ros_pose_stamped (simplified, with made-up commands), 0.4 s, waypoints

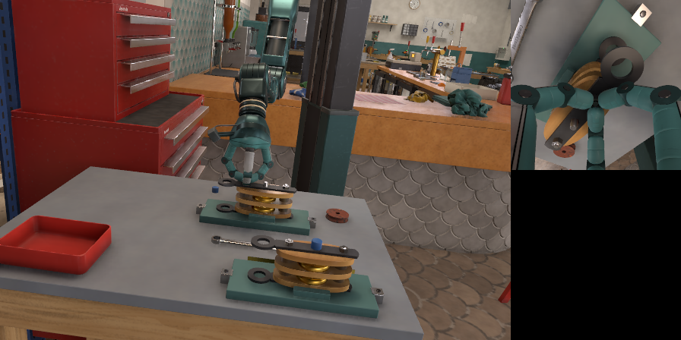R 288 444 939, 0 0 -100, -26 -97 0, 8, tips 0 -12 135, 11 6 135, -11 6 136. Base. Camera 544 1287 1277, -29 -90 -33, -96 28 10
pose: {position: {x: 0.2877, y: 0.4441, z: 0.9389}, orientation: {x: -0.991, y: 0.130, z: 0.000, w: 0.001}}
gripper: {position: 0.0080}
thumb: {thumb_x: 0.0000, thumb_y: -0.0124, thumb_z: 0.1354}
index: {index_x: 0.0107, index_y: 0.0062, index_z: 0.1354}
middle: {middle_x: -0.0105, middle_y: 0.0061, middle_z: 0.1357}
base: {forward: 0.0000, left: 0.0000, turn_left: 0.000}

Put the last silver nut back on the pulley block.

pose: {position: {x: 0.2888, y: 0.4441, z: 0.9416}, orientation: {x: -0.992, y: -0.123, z: -0.001, w: -0.001}}
gripper: {position: 0.0110}
thumb: {thumb_x: 0.0000, thumb_y: -0.0148, thumb_z: 0.1354}
index: {index_x: 0.0117, index_y: 0.0067, index_z: 0.1355}
middle: {middle_x: -0.0115, middle_y: 0.0060, middle_z: 0.1358}
